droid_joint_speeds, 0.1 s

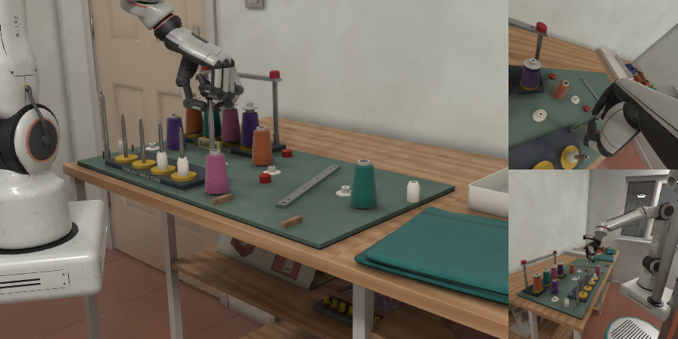R joints -55 -4 119 -60 69 70, 422 315 167, -1 -2 -100, 97 -25 -1, 4, tips 24 48 155, 25 86 157, 9 61 104, -14 57 93, -30 56 84. Torso joints 424. Base. Camera 281 -1173 466, 15 95 -28, 99 -17 -3

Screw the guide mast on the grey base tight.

[0.37, -0.33, 0.32, 0.73, -1.18, -1.28, 0.97, 0.000, 0.000, 0.000, 0.000, 0.000, 0.000, 0.000, 0.000, 0.000, 0.001, -0.001, 0.009, 0.000, 0.000, 0.000, 0.000, 0.000, 0.000, 0.00]
